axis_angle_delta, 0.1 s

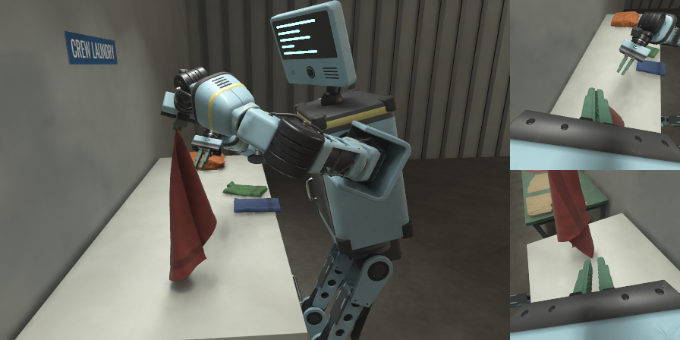R 505 -84 1135, 32 73 -60, 95 -28 16, 12. L 530 132 1322, 34 -74 -58, -93 -19 -31, 3. Base. Camera 356 1134 1489, -4 -95 -29, -100 5 -2

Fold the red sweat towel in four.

right position: 0.0 0.2 -1.9; rotation: 0.97 0.25 0.00 1.5
left position: 0.3 -0.1 0.1; rotation: -0.22 0.27 0.94 6.7; gripper: 0.0
base: 0.0 0.0 0.0
